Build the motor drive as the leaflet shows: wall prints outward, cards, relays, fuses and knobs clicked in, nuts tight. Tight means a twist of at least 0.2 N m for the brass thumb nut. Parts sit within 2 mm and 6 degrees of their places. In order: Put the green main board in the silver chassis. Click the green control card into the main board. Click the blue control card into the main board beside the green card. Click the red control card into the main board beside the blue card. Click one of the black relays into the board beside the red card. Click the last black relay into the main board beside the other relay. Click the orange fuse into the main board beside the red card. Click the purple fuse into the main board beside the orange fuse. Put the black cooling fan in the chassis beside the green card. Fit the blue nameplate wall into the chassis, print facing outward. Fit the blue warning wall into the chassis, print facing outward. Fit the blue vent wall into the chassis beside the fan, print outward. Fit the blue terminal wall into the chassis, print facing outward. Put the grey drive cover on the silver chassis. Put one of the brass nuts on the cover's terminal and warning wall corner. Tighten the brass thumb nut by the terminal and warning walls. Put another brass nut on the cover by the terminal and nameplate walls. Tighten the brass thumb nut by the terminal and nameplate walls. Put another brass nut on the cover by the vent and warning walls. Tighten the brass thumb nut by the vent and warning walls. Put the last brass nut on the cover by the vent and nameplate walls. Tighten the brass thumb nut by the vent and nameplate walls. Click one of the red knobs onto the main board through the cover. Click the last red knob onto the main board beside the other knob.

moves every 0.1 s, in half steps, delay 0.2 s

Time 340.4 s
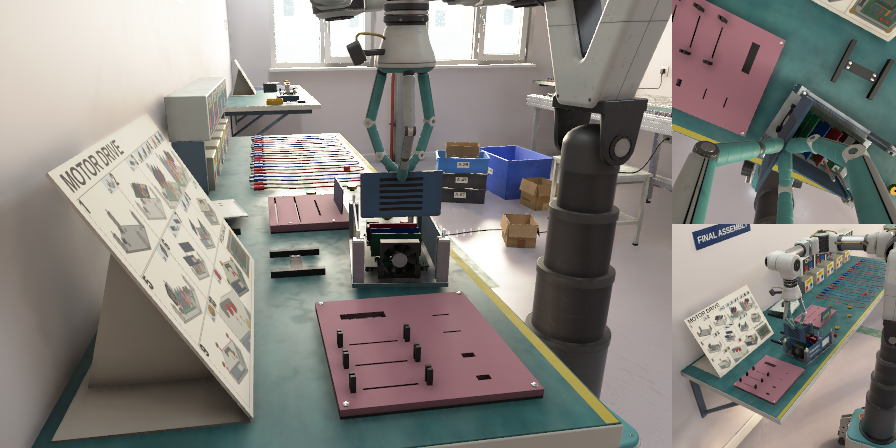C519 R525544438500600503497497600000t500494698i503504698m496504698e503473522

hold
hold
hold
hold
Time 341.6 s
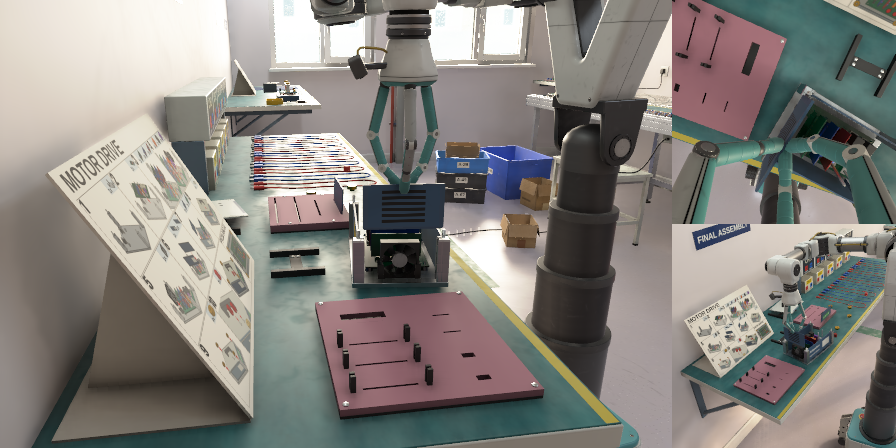C519 R525547437500600503499497600000t500494698i503504698m496504698e503475521

R495510510498500494500
R496514501500500494500
R495514498502500493500
R497512497502500493500
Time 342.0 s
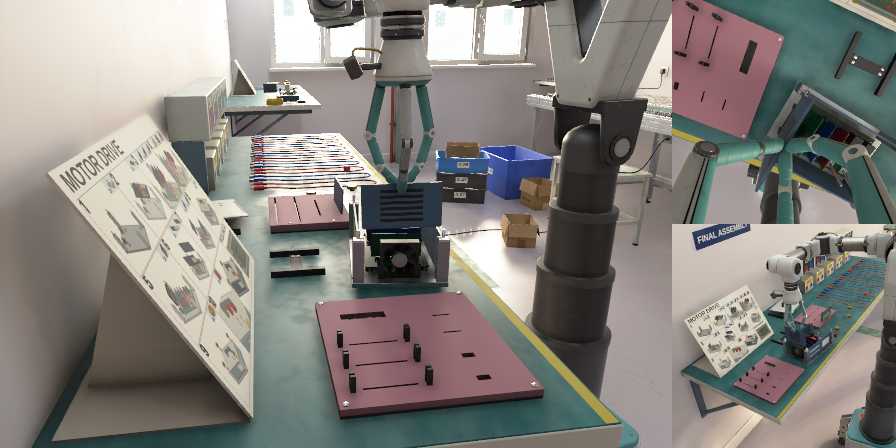C519 R524547439503600500499500600000t500494698i503504698m496504698e503476525

R499508498500500494500
R502506499
R502504499499500496500
R502504499
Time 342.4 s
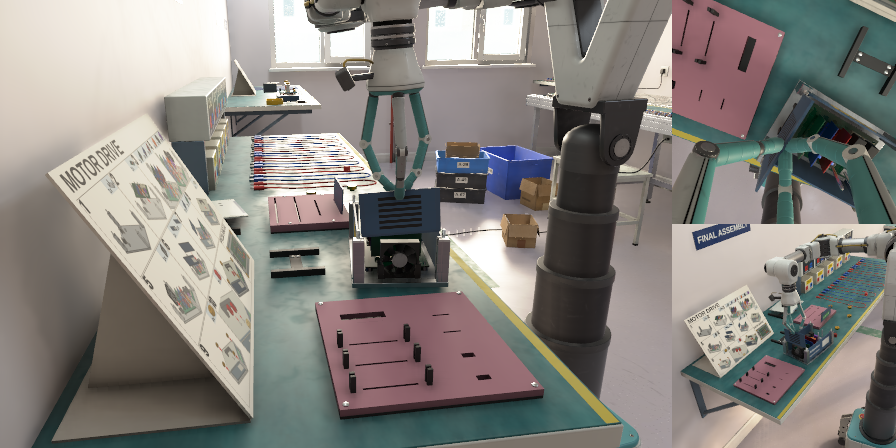C519 R524550439507600501499499600000t500494698i503504698m496504698e503478526

R501504497
R499506498
R499506498
R499506498501500502500
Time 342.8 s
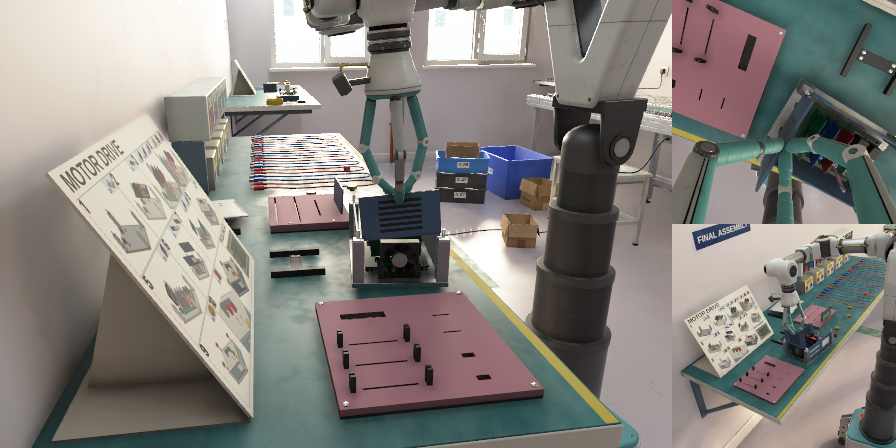C519 R524551439509600500499500600000t500494698i503504698m496504698e503480527

R501506497
R504508499500500504500
R508510499501500508500
R513512500500500513500
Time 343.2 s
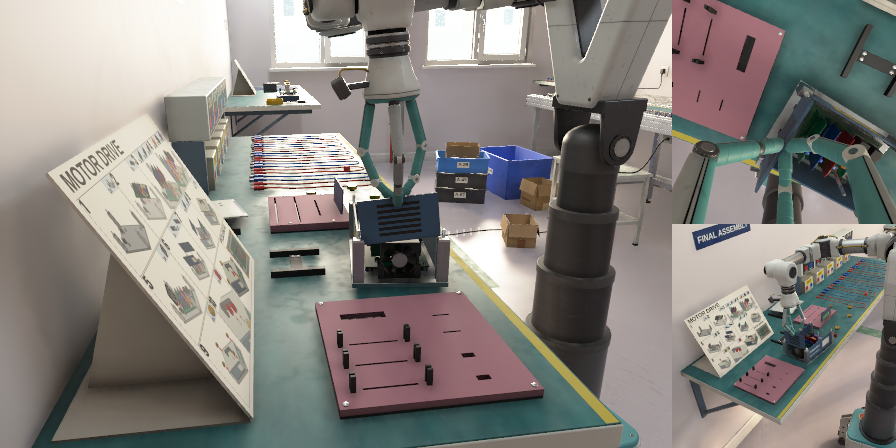C519 R523553439508600500499500600000t500494698i503504698m496504698e503480526

R516512498499500515500
R515508499
R510502498500500506500
R504500499
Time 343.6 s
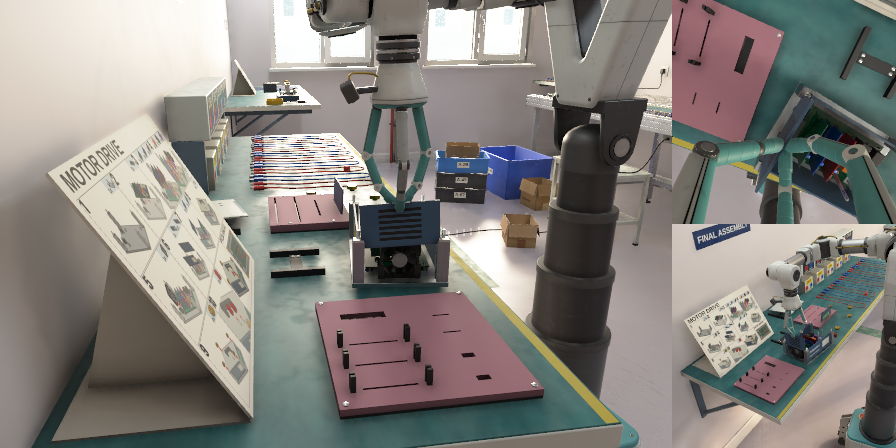C519 R524555439502600500499500600000t500494698i503504698m496504698e503480525

hold
hold
R504514499
R504532499
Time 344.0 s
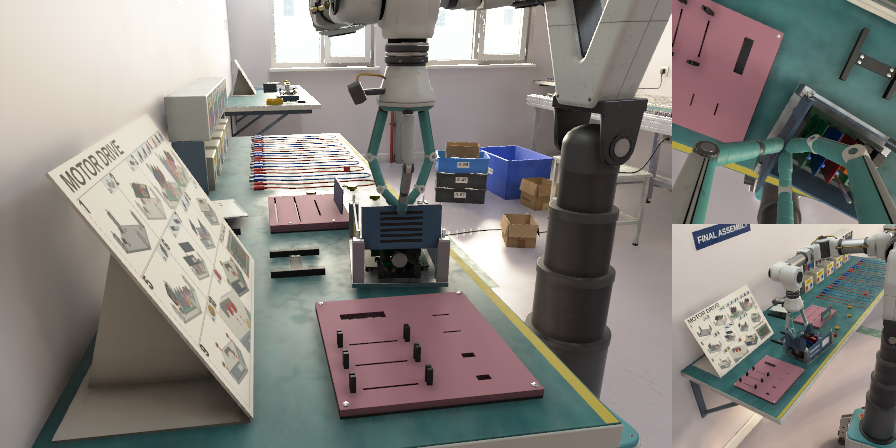C519 R525556439499600500499500600000t500494698i503504698m496504698e503480525

R504554500
R504562500
R504556500501500502500
R502540499
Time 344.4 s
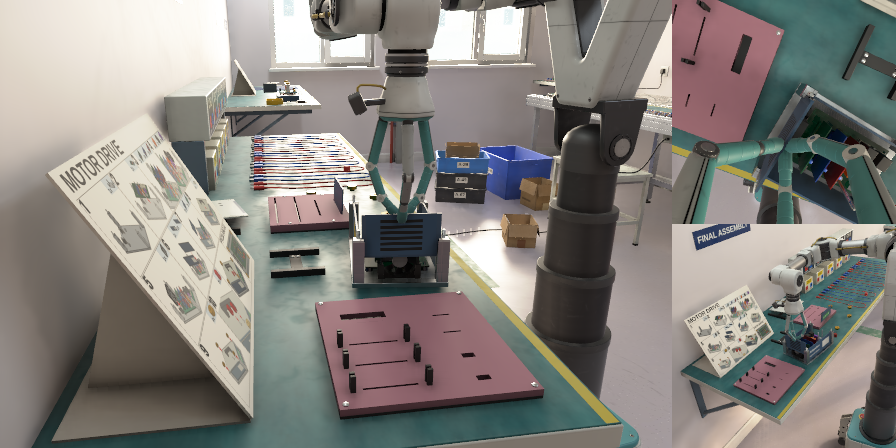C519 R525560439499600500499500600000t500494698i503504698m496504698e504482525

R502522499
hold
hold
R502500499t500523490i472482484m527483485
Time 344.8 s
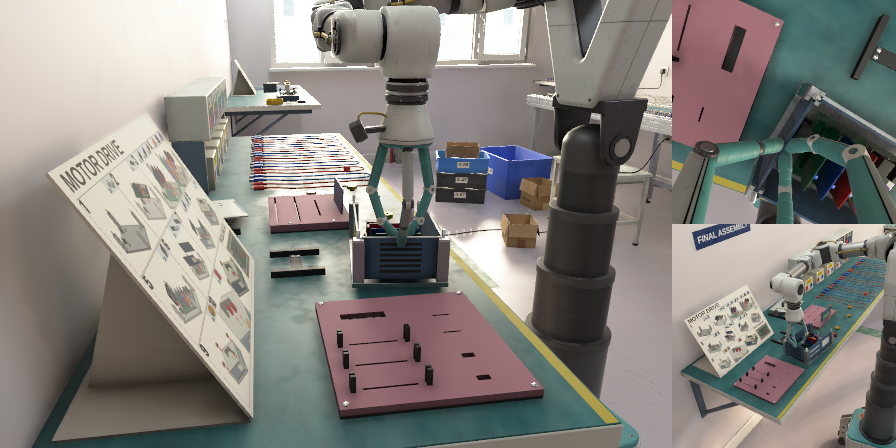C519 R525568439499600501499499600000t500494698i503504698m496504698e505486524

R502498499t500508497i490494496m510494496
Rt500499500i501500500m499500500
Rt500499500i501501500m499501500
R503498501t500499500i501501500m499501500
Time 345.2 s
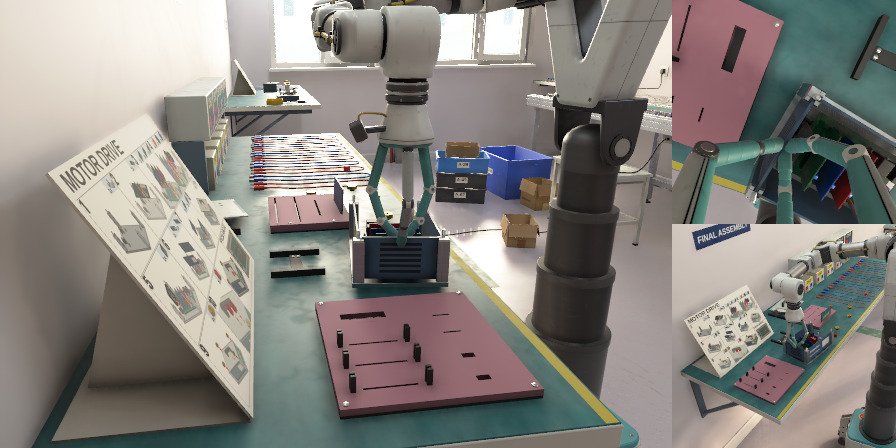C519 R525568439499600501499499600000t500494698i503504698m496504698e505486524

Rt500499500i502501500m499501500
Rt500495499i507503500m495502500
R502496499t500492500i510504501m494502501
Rm494502501
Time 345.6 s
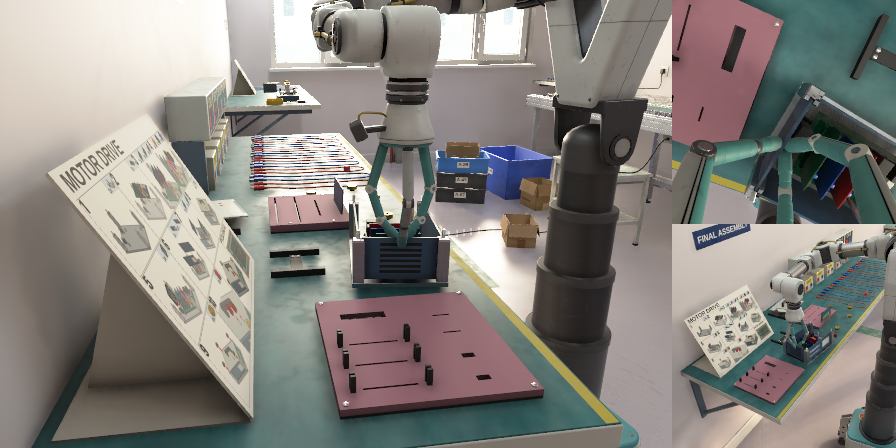C519 R525568440499600501499499600004t500491699i505505698m493505698e505486525

Rt500497501i504501501
Rt500500501m498501501
hold
hold
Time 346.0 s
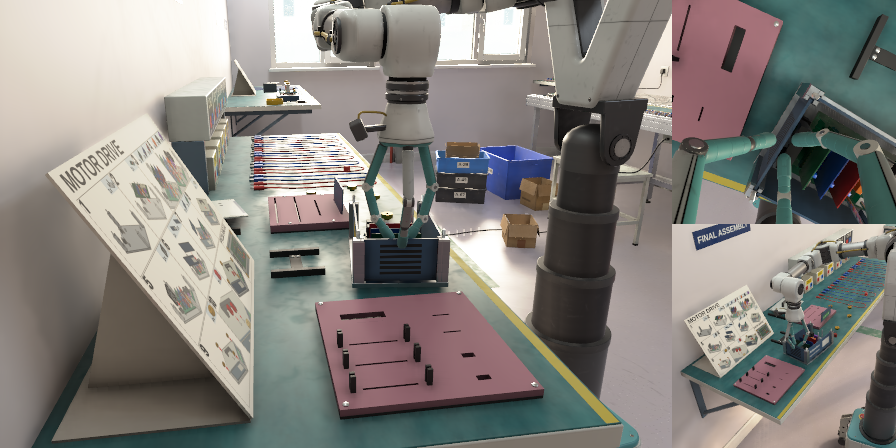C519 R525568440499600501499499600019t500483699i514508699m487508699e505486525

R502484499t500498500i502501500m497502500
R502468499m496502500
R500452506500506500500m497501500
R499448513500514500500m499500500
R493454528501526502500
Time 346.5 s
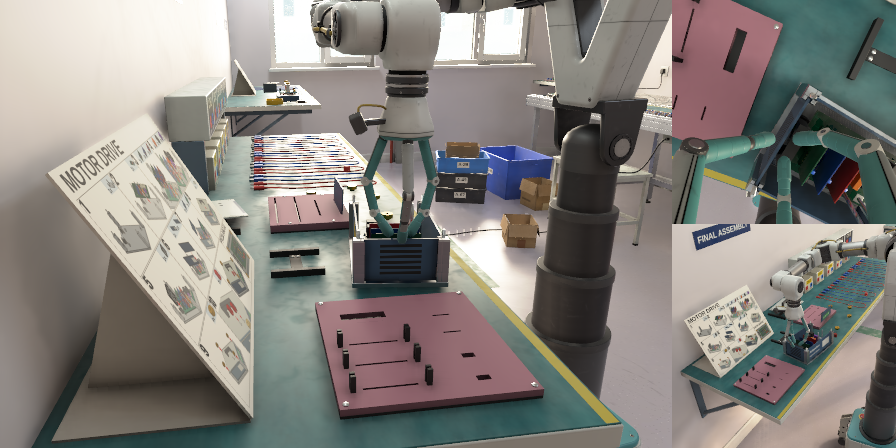C519 R525565440499600501499499600024t500482699i516509699m484509699e504485525

R489462540501538502500
R486474550499546503500
R484482555498550501500
R482488560498554501500
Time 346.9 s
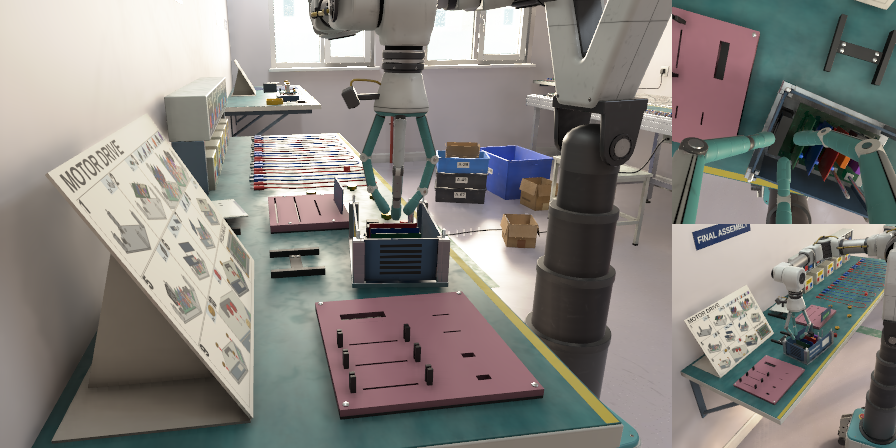C519 R523557445498600501516500599025t500482699i516509699m483509699e503481529

R480490563498558501500
R479492570499564503500
R479492572499568503500
R483492564498558501500
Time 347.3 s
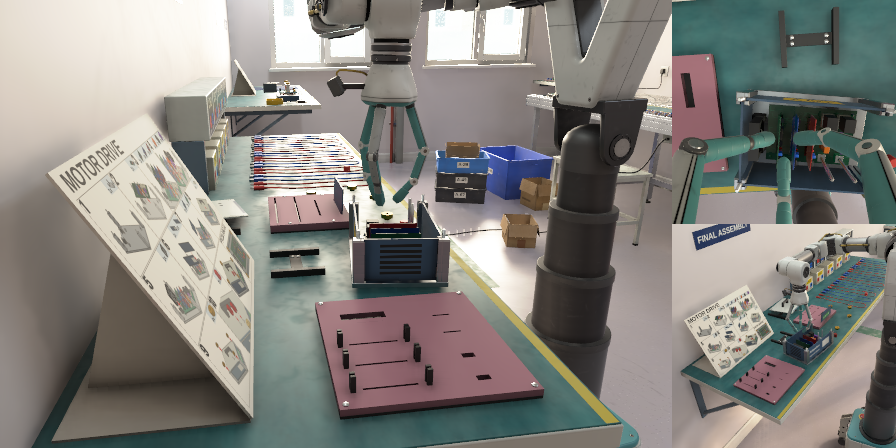C519 R519555455497600500547501588025t500482699i516509699m483509699e503481541

R486492548500544500500
R493494526500526500500
hold
hold
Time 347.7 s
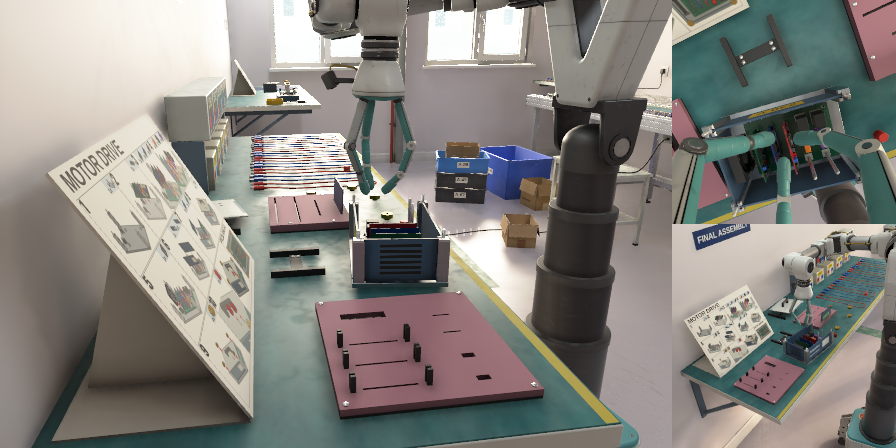C519 R516554466497600500573503568025t500482699i516509699m483509699e505481553

hold
hold
B499493500
B497480500
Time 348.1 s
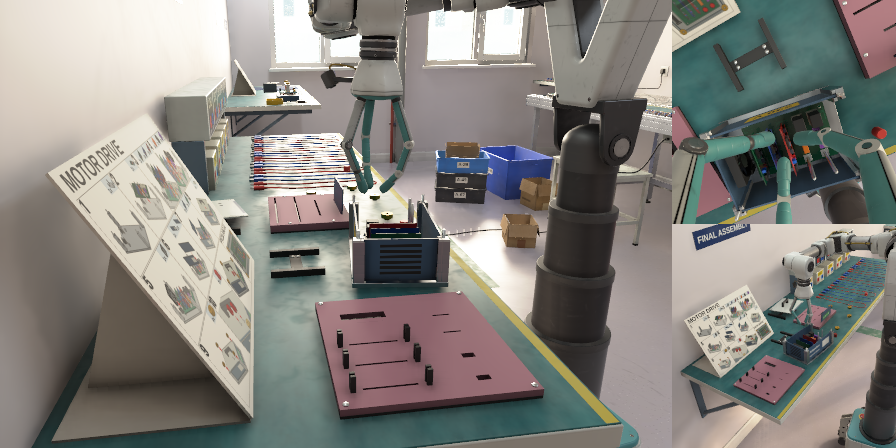C519 R516554467497600500575503566025t500482699i516509699m483509699e505481554

B494465500
B492453500
B491444500
B490440499
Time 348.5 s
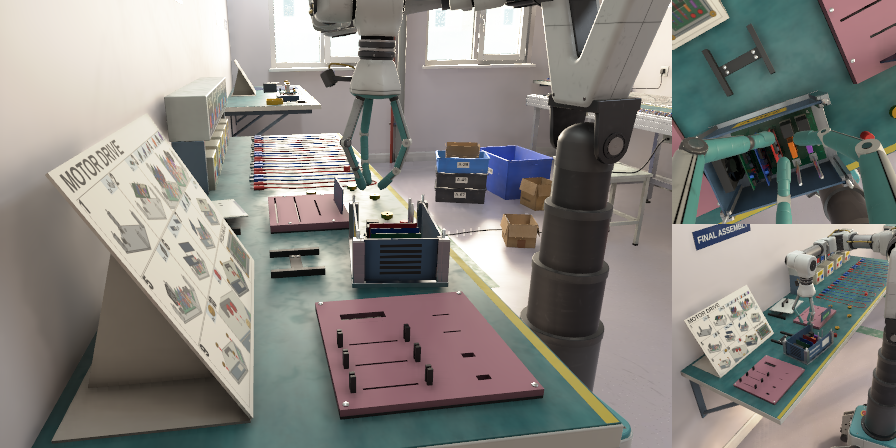C519 R515554475496600501575502566025t500482699i516509699m483509699e504481562

B490441499
B491446500
B492454500
B494465500
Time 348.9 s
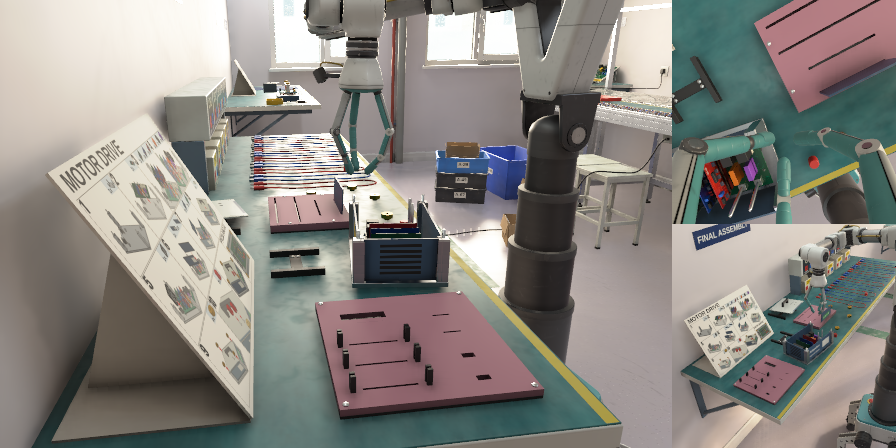C519 R511554504497600499575503566025t500482699i516509699m483509699e501481589

B496478500
B498491500
hold
hold
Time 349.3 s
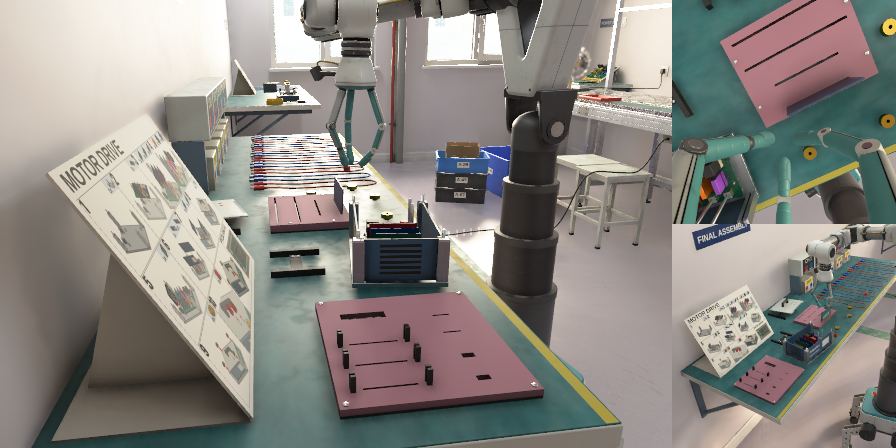C519 R509554518497600499575503566025t500482699i516509699m483509699e498481603

hold
hold
hold
hold
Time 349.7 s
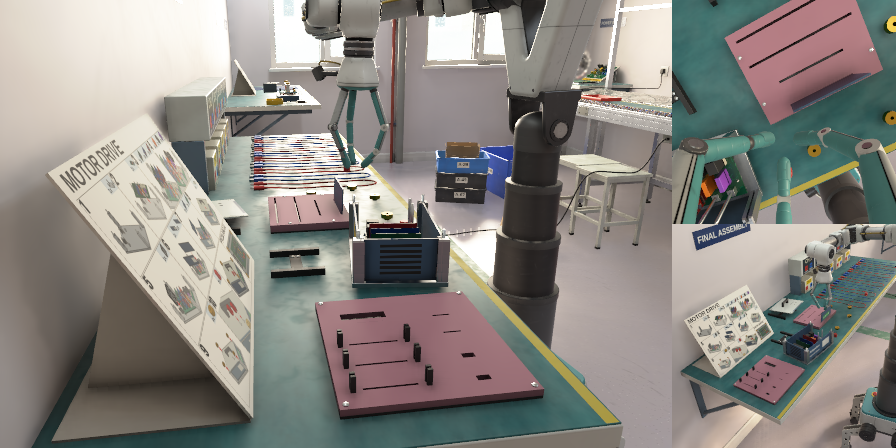C519 R510554515497600500575502566025t500482699i516509699m483509699e498481602

hold
hold
hold
R498502511500512500500
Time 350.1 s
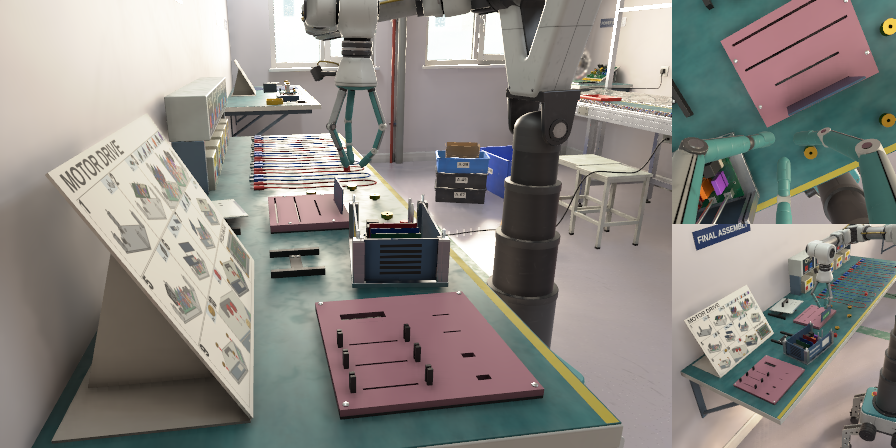C519 R509554517497600500575503566025t500482699i516509699m483509699e499481604

R493508528498526501500
R486516548498544501500
R482520562498554501500
R480522563498554501500
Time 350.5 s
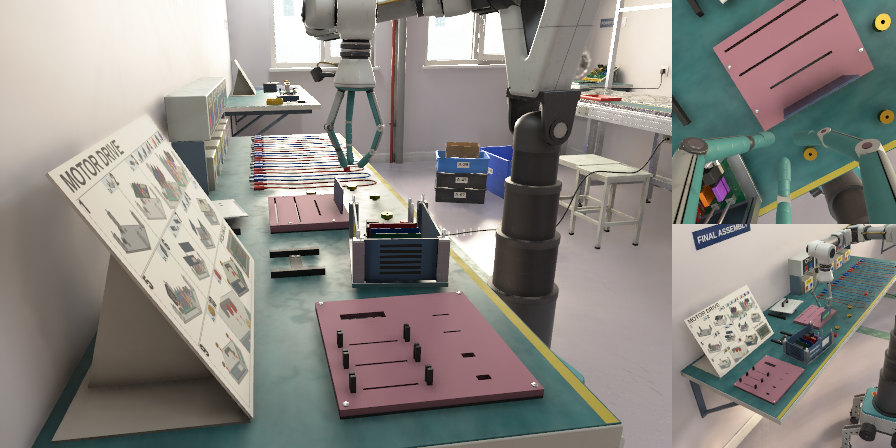C519 R508555520497600500581503559025t500482699i516509699m483509699e499481606

R484520555499550503500
R487520545499542503500
R489522538499536503500
R491526529498528501500
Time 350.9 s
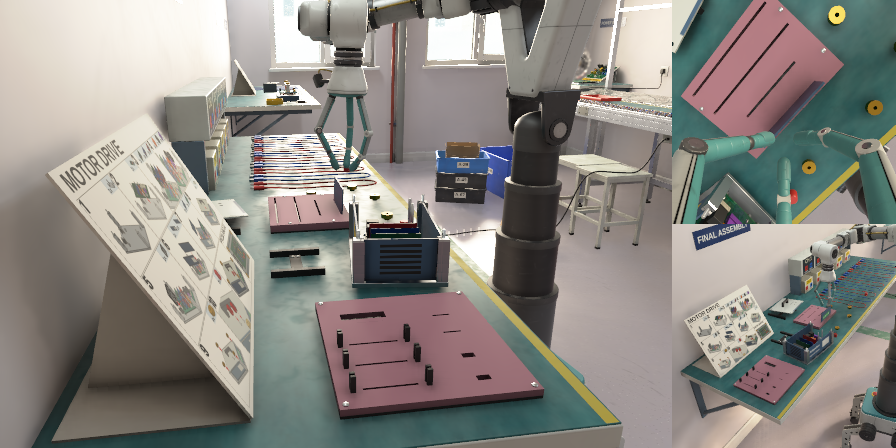C519 R505559530496600500595504531025t500482699i516509699m483509699e503483618

R496528518500518500500
R499520509500510500500
hold
hold
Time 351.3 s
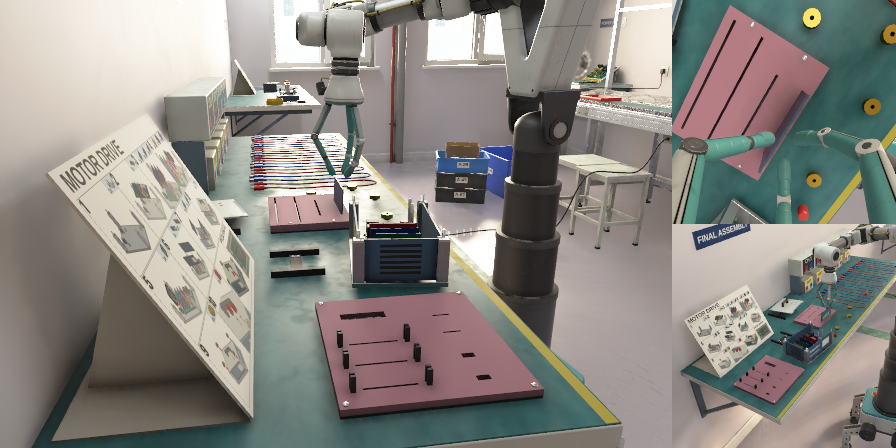C519 R503564535495600499599505516025t500482699i516509699m483509699e506485623

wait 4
R502498499
hold
hold
R506512498500500504500
R508524499498500507500
R508534499
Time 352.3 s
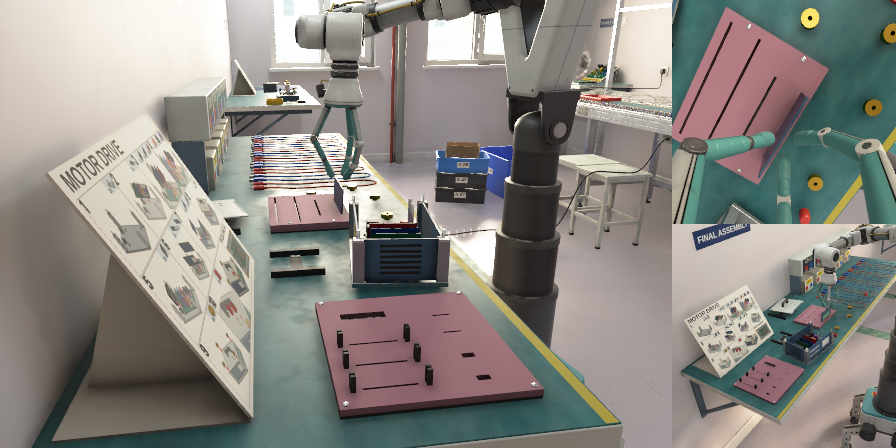C519 R503565535495600499599505514025t500482699i516509699m483509699e506486624

R506532500500500504500
R504522499
hold
hold
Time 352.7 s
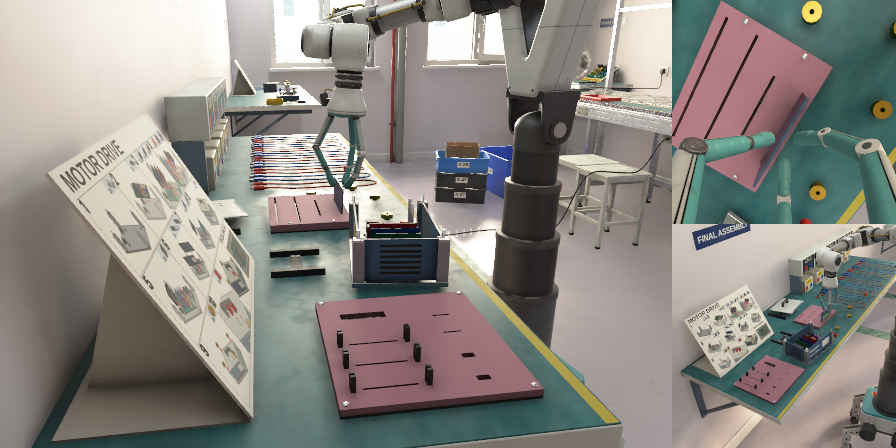C519 R503570535492600499599508514025t500482699i516509699m483509699e507488624

hold
R499498498t500503500i498499500m502499500
R497498499t500505500i496497500m504498500
Rt500505500m504498500
R499498498t500505500i496497500m504498500
